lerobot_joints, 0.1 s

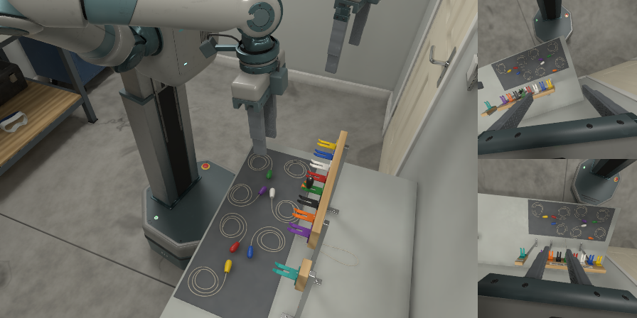R joints -30 136 42 110 -58 74 -143, 549 -304 1222, 12 1 -99, -15 99 -1, 43. L joints 115 9 -81 76 -68 107 -107, 585 -23 1289, 0 0 -100, 0 100 0, 128. Torso joints 740. Camera 777 -734 1697, -38 56 -74, 83 55 -1
{"right_j1.pos": -30.4, "right_j2.pos": 136.0, "right_j3.pos": 42.4, "right_j4.pos": 109.5, "right_j5.pos": -57.6, "right_j6.pos": 74.2, "right_j7.pos": -143.3, "right_grip.pos": 34, "left_j1.pos": 114.7, "left_j2.pos": 8.8, "left_j3.pos": -81.1, "left_j4.pos": 76.4, "left_j5.pos": -68.4, "left_j6.pos": 107.2, "left_j7.pos": -107.1, "left_grip.pos": 100, "t1.pos": 740.2}

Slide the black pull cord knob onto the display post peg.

{"right_j1.pos": -39.7, "right_j2.pos": 139.4, "right_j3.pos": 47.2, "right_j4.pos": 107.6, "right_j5.pos": -62.8, "right_j6.pos": 68.7, "right_j7.pos": -140.3, "right_grip.pos": 30, "left_j1.pos": 114.7, "left_j2.pos": 8.8, "left_j3.pos": -81.0, "left_j4.pos": 76.5, "left_j5.pos": -68.4, "left_j6.pos": 107.2, "left_j7.pos": -107.0, "left_grip.pos": 100, "t1.pos": 740.6}
